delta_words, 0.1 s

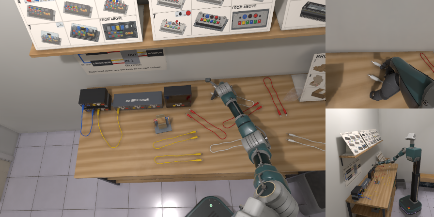R 210 1250 664, -29 96 0, 54 17 82, 52, tips 15 1 124, 15 92 125, 7 44 74, -10 40 66, -21 39 59. Base. Camera 1276, -9 91 42, 100 10 0

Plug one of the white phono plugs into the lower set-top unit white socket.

R down 2 tipaway 1 tipright 1 close 16t500512487i500487485m500500500r500500500l500500500
